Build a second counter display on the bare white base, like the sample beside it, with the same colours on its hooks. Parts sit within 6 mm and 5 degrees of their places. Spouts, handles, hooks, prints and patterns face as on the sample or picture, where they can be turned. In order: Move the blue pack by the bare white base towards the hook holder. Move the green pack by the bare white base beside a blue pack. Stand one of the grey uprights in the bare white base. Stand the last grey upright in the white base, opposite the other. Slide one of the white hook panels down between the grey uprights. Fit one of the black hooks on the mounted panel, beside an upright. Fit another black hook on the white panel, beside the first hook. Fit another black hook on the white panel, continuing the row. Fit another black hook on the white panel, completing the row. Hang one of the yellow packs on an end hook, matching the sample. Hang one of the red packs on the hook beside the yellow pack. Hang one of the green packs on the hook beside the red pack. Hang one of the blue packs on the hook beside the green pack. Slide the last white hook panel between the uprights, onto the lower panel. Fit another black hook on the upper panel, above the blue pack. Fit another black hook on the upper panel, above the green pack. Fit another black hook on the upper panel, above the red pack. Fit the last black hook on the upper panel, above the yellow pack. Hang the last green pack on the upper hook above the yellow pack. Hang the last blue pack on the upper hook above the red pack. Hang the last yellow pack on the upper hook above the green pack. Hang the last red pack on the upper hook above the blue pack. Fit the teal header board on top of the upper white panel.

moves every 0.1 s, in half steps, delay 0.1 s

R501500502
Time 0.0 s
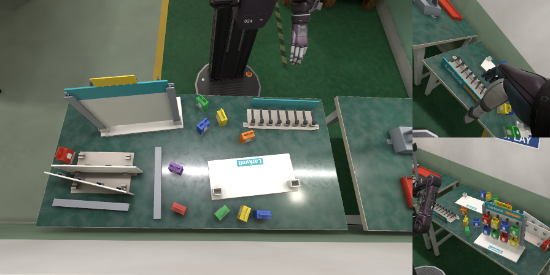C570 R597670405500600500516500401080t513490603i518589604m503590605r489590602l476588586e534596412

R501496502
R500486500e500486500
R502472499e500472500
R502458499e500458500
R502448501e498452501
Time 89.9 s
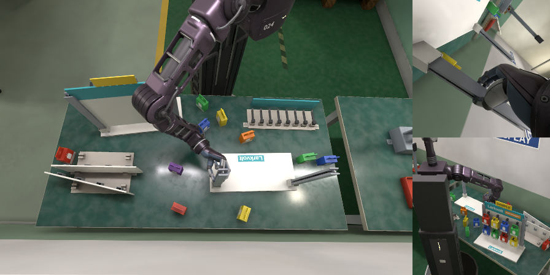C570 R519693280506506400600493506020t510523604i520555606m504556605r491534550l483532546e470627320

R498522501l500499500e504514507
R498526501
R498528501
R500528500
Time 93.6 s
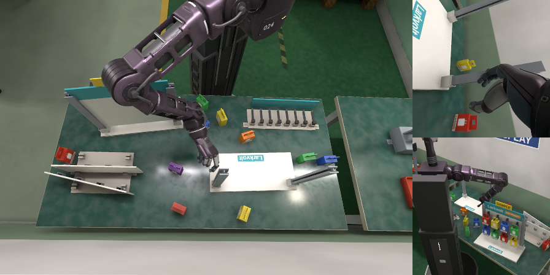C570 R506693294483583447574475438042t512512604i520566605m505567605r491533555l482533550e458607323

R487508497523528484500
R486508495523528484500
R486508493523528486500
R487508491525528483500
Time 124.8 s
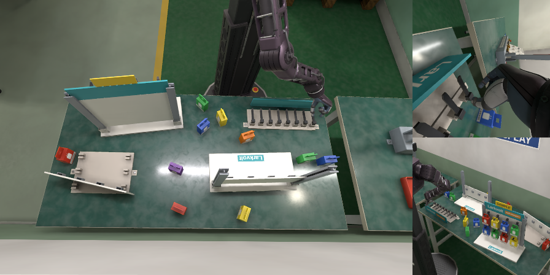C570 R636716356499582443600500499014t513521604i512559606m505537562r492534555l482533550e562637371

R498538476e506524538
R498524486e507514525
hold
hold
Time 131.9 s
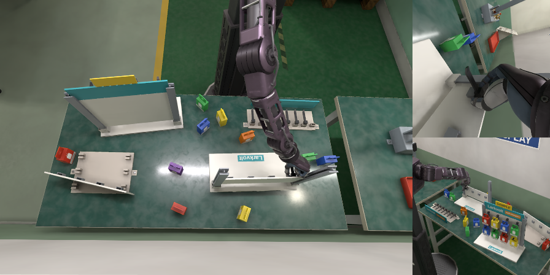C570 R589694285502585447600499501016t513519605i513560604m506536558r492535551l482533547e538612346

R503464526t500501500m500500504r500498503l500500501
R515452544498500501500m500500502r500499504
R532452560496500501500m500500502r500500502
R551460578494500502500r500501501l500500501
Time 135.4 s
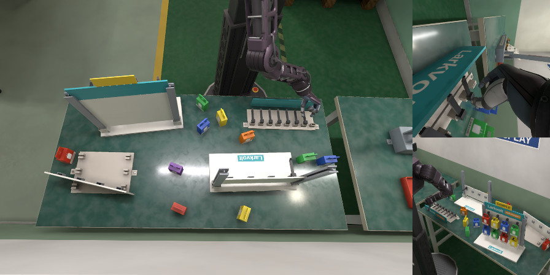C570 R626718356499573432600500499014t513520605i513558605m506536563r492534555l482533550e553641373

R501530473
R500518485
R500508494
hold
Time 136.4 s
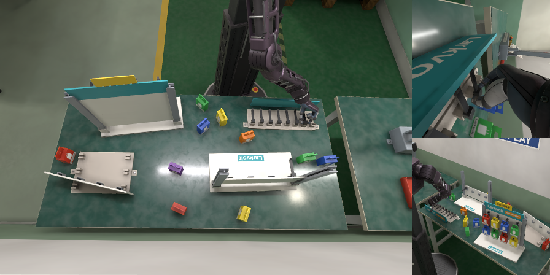C570 R626722352499573432600500499008t513525605i513554606m506536563r492534555l482533550e555642374

Rt500505500i501494500
Rt500502499i500498499
Rt501511496i502490496m500500498r500500499l500500499
Rt502519492i503482492m500500497r500500497l500500498
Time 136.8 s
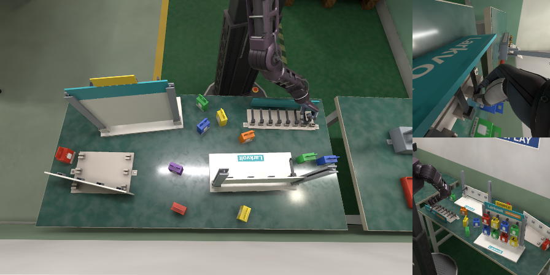C570 R626722352499573432600500499005t513527605i513552606m506536563r492534555l482533550e555642374

Rt502524490i504477490l501500498
Rm500500497l501500498
R501488502m500500497r500500498l501501498
R501470502t503522491r500500498e490484476
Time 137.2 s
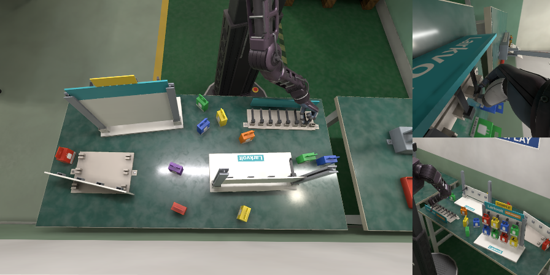C570 R626722352499573432600500499002t513529604i514551605m506536559r492534552l482533548e555642374

R495452497m500500497r500500498l500500498
R487442489
R471444477m500500497r500500498l500500498
R453456463500498500500
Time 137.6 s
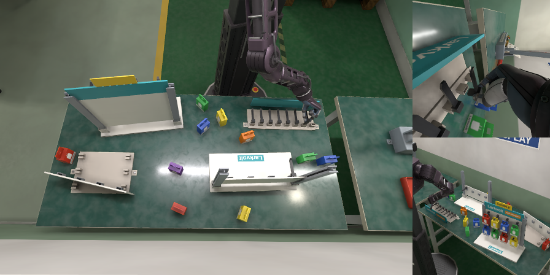C570 R624712351499573432600500499002t513529604i514551605m506537556r492534550l482534545e549637366

R440468452502498499500e438464454
R437474448502498499500m500501498r500501498l500501498
R437474450502498499500
R437474450
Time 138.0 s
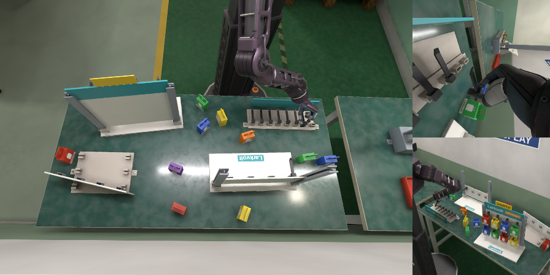C570 R612706342500574433600500500003t513529604i514551605m506537554r492534548l482535544e536630358

R437474448502498501500
R439474448t504522491r500501500e444458475
R440474445502498499500e447458479
R442476445
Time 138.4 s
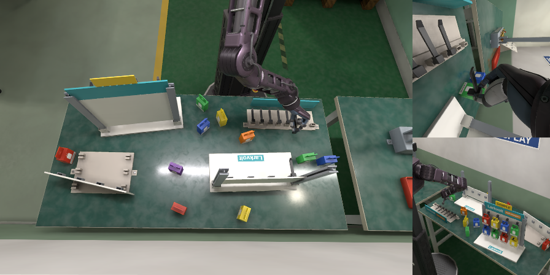C570 R600701331501575434600500501003t513529604i514551605m506538553r492535547l482535543e524622354

R447478441502498499500
R452476436
R456478433
R457478431
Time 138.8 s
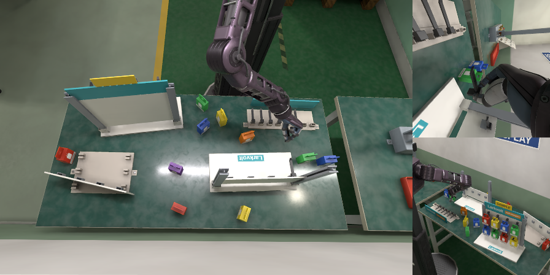C570 R589696319502576435600500503003t513529604i514551605m506538553r492535547l482535543e516616352

R458480433
R459478430
R459478428
R459478428502500499500
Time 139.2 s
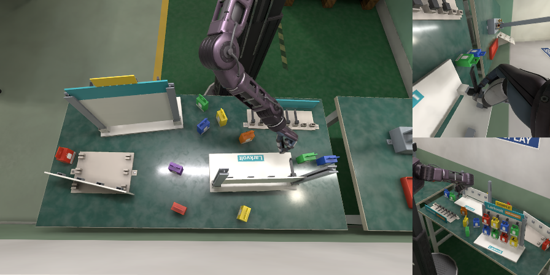C570 R581693305502576435600500502003t513529604i514551605m506538553r492535547l482535543e512612352

R461480430
R461480432
R465482439
R472484449
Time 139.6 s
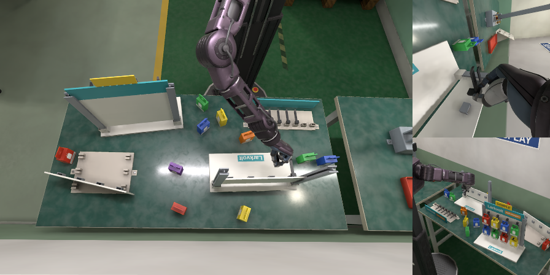C570 R572689291502577436600499503003t513529604i514551605m506538553r492535547l482535543e511612352

R483490467
R493494487
hold
R501498502
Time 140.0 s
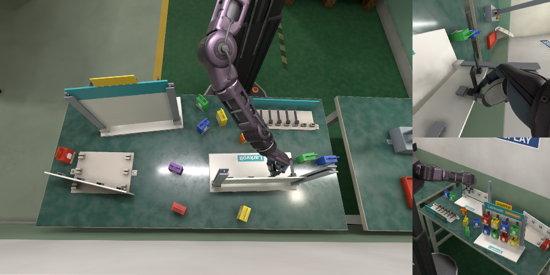C570 R569687285502577436600499503003t513529604i514551605m506538553r492535547l482535543e511612352

hold
Rt504522491r499501499
hold
hold
hold
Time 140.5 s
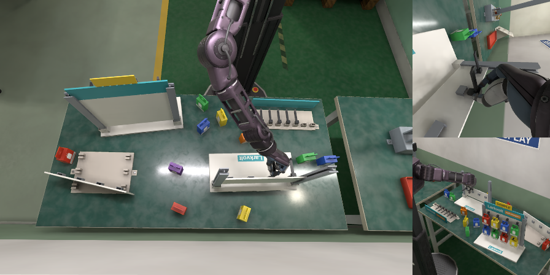C570 R569687285502576436600499502003t514528604i514551605m506538553r491536547l482535543e512612352

R503496503
hold
hold
hold
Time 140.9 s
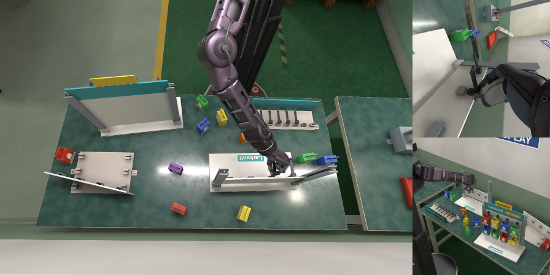C570 R569687285502576436600499502003t514528604i514551605m506538553r491536547l482535543e512612351

R501500502500498500500
R499502498499496496500
R499506496498496494500
R499508496
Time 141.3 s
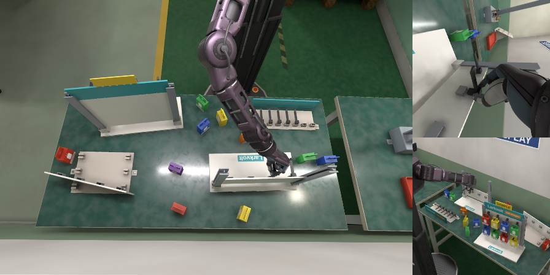C570 R569688284505576435600497504003t514528604i514551605m506538553r491536547l482535543e512615353

R499508498
R502508499
R503510503
R501512504
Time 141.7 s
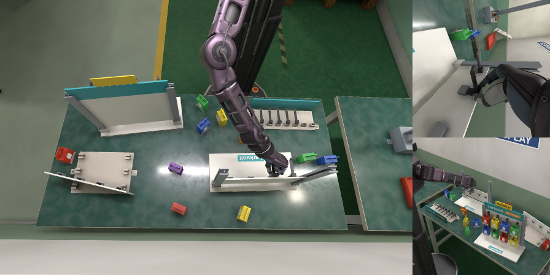C570 R569690284506576435600497505003t514528604i514551605m506538553r491536547l482535543e513617354

R501510502
R501510502
R502508501
R502508501
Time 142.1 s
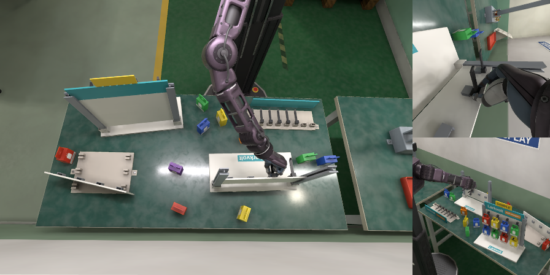C570 R569692284506576435600497505003t514528604i514551605m506538553r491536547l482535543e514619355

R501510502
R501510502
R501508504
hold
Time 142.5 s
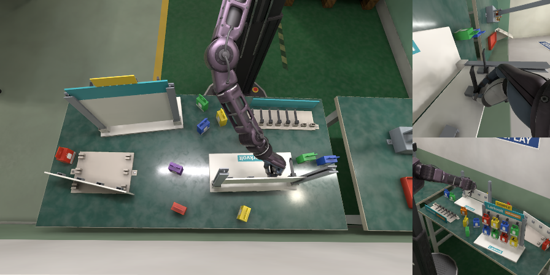C570 R569694284506576435600497504003t514528604i514551605m506538553r491536547l482535543e516621356

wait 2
Rt502512496i501488496
Rt501500500i500499500
Rt500498500i500502500
Rt500496500i500504500
Rt500493500i500506500m500499502r500500501l500500501
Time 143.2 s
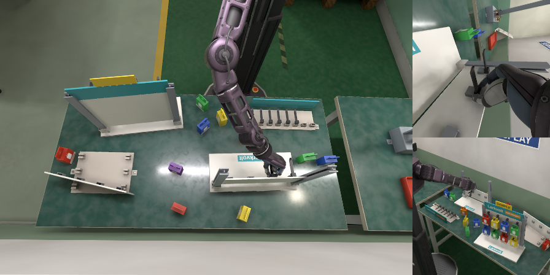C570 R569694284505576435600497505007t513526604i514553606m506538553r491536547l482535543e516621356

Rt500493500i500506500m500500505r501497503l501498502
Rt499494500i499504500m500500506r500499504l500498504
Rt499498500i499501500m500500505r500498504l500499503
R502488508t499500500m500500505r500500506l500500502
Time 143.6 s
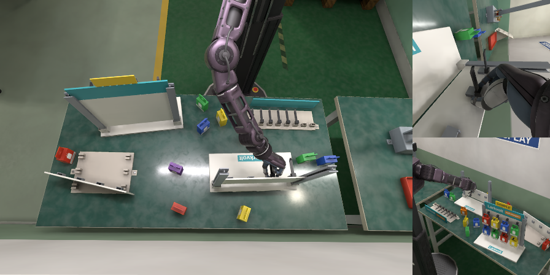C570 R569694284505576435600497504016t513520604i513559606m506537559r491534551l481533546e516621356

R502470522l500501503
R511460541
R532462560
R562474571l501499502
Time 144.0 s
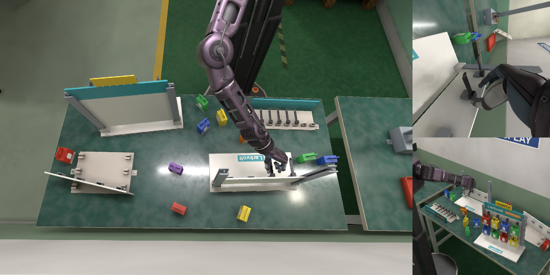C570 R571688291505576435600497504015t513520604i513559606m506537562r492534555l482534549e509614354

R586490575500502500500
R598502576498502501500e553484472
R598508576498502501500
R594512577498502501500
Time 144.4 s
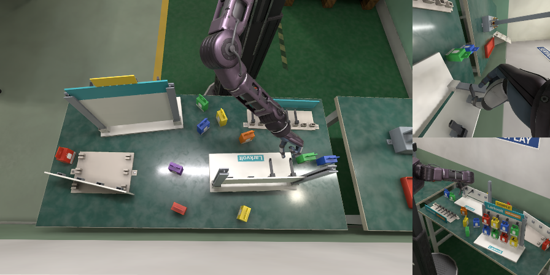C570 R589688305505575434600497503015t513520604i513559606m506537562r492534555l482533550e517610348

R592518582499502502500
R587524589499502502500e570528500
R580530591
R566542596498502501500
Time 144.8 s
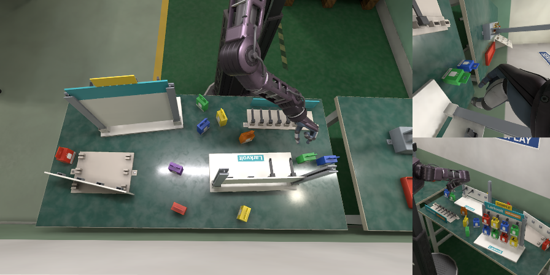C570 R606692321503575433600498502015t513520604i513559606m506537562r492534555l482533550e530615348

R550554597498504501500
R534560599e544564542
R527564603498502501500
R520562602
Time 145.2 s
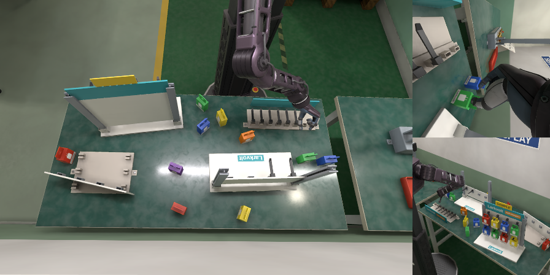C570 R614704340501574433600498500015t513520604i513559606m506537562r492534555l482533550e539628356

R513560598499502502500
R507548583
R505536567e505544550
R502522541
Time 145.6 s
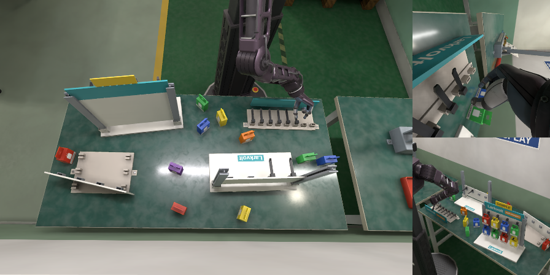C570 R615713356500574432600499499015t513520604i513559606m506537562r492534555l482533550e543638367

R501512520
hold
hold
hold
hold
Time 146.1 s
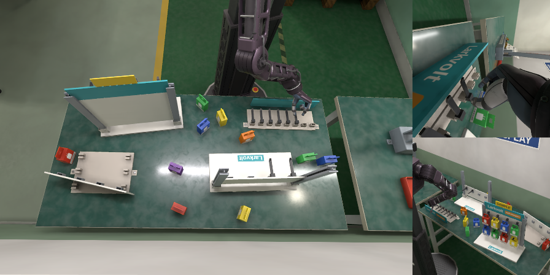C570 R616715359500574432600499499015t513520604i513559606m506537562r492534555l482533550e543640369

hold
R500500500
hold
hold
R500500500
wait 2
R502516485
R501530471498500501500
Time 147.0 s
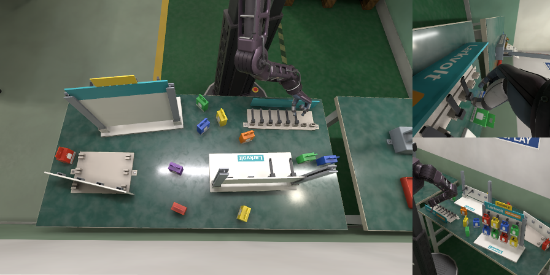C570 R615716358500574432600499499015t513520604i513559606m506537562r492534555l482533550e543640369

R501536465
R501530471
R502518483
hold
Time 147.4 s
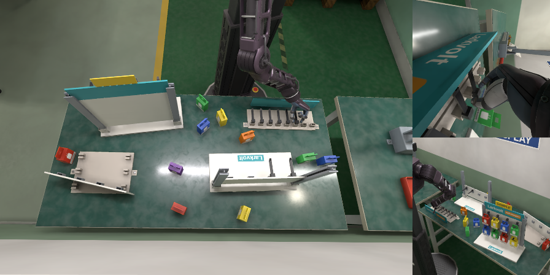C570 R615722352500573432600499499015t513520604i513559606m506537562r492534555l482533550e545641371

hold
R501500502
hold
Rt500505500i500494500
hold
Ri500494500
Rt500504500i501493500
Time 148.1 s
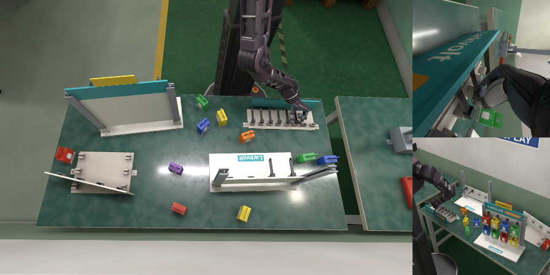C570 R615722352500573432600499499009t513524604i513554606m506537562r492534555l482533550e545642372

Rt500504500i501493500
Rt500504500i500498499
Rt500504499i501492498
Rt501513496i502484494m500499498r500500498l500500498
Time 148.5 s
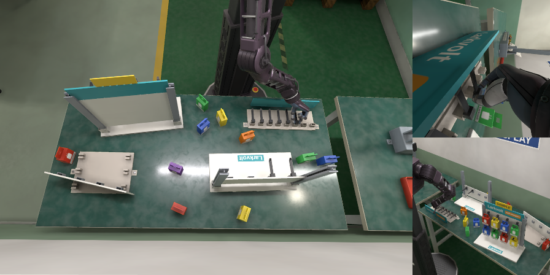C570 R615722352500573432600499499006t513526605i513551606m506537562r492534555l482533550e545642372

Rt502521491i504476489m500500497
Rt503523490i505475488r500500497
R501488502t502524490i505474488m500500497l501500498
R501468502t502523491m500500497r500500498
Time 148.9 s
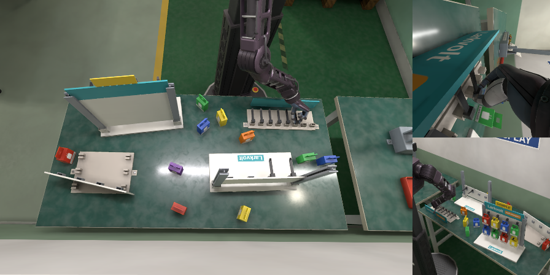C570 R615722352500573432600499499003t513527604i514550606m506537559r492534553l482533548e545641371

R493450496r500500498l501500498e476474463
R482440486m500500497r500500498l500500498
R464444472500498500500
R448456458502498501500t503524490m500500498r500500498l500500498
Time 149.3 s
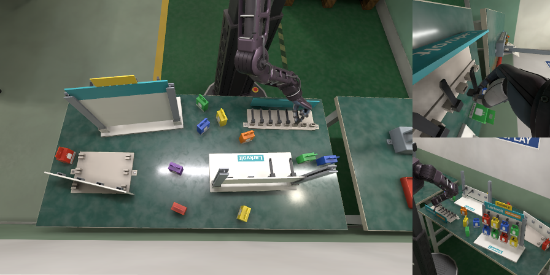C570 R613712350500573432600499499003t513527604i513549606m506537556r492534551l483533546e538636364

R437468450502498501500m500500498r500500498
R434472445e438456467
R434474447502498499500
R434474445m500501499r500501499l500501499
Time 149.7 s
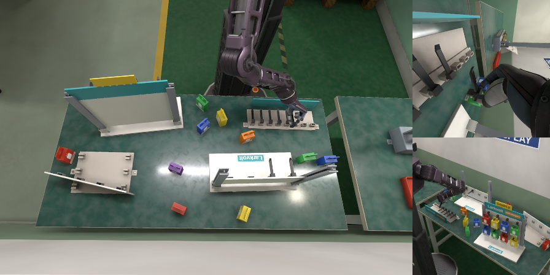C570 R600706340500574433600500500003t513527604i513549606m506537554r492534549l482533544e526627357

R434474445
R434474445501498502500
R436474444e447456489
R436474444r499501499l500501499e450458492
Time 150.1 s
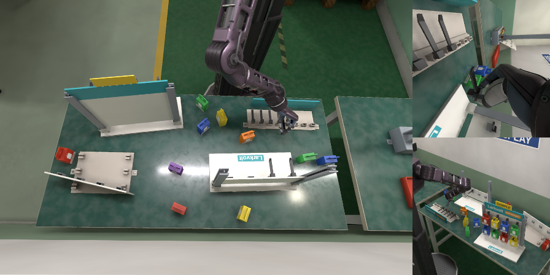C570 R587700329501575434600500502004t513527604i513549606m506538553r492535548l482534543e514619355

R436476444502500499500e450462499
R435476442
R435476442
R439476441
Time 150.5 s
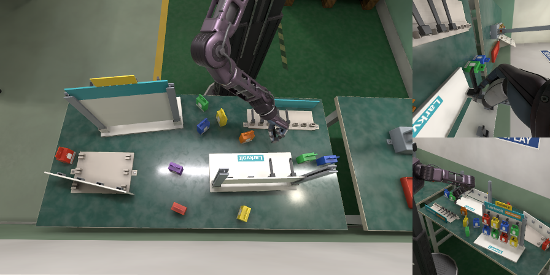C570 R574696318501575434600500502004t513527604i513549606m506538553r491535547l482535543e504613355

R441478439
R444478436
R445480434501498502500
R449480431
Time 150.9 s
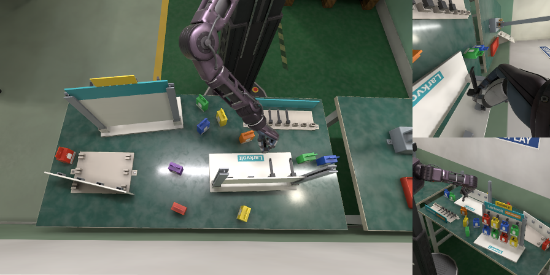C570 R562691306501575434600500502004t513527604i513549606m506538553r491535547l482535543e498610358

R453482430
R456482425502500499500
R463486431
R473490443
